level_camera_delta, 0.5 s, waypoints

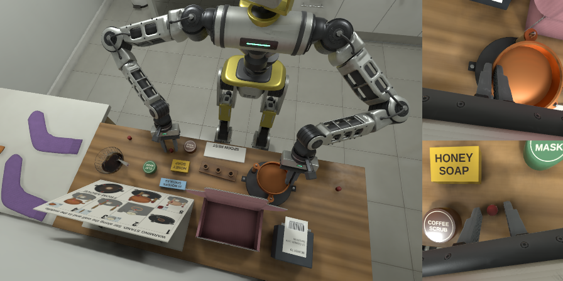R -233 871 347, 3 91 -41, -100 0 -7, 38. L 238 785 176, -11 90 -43, -97 -1 24, 6. Base. Camera 889, -6 91 40, 100 6 0

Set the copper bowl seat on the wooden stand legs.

R500500500500500500462 L500500500500500500532 B500500500
